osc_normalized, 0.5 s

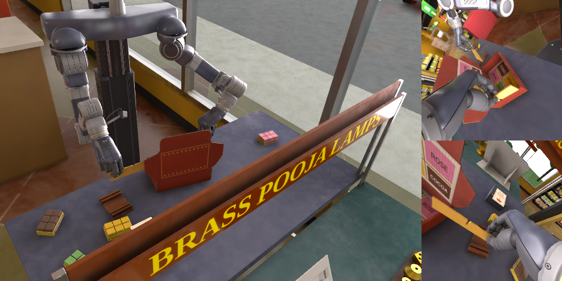R 450 -188 131, 1 3 -100, 100 8 1, 0, tips 15 41 124, 24 55 125, 5 54 125, -10 41 56, -22 41 51. L 439 198 150, 16 -2 -99, 12 99 0, 0, tips 15 -39 124, 25 -52 125, 6 -54 125, -10 -43 56, -22 -42 51. Base. Camera 1360 -401 963, -66 45 -60, 51 86 7

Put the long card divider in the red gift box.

[-0.158, 0.715, 0.018, 0.005, 0.000, -0.197, 1.00, 0.000, 0.000, 0.000, 0.000, 0.000, 0.000, 0.000, 0.000, 0.000, -0.006, 0.011, -0.003, 0.000, 0.000, 0.000, 0.000, 0.002, 0.000, 0.000, 0.000, 0.000, 1.00, 0.000, 0.000, 0.000, 0.000, 0.000, 0.000, 0.000, 0.000, 0.000, 0.000, 0.000, 0.000, 0.000, 0.000, 0.000, 0.000, 0.000, 0.000]
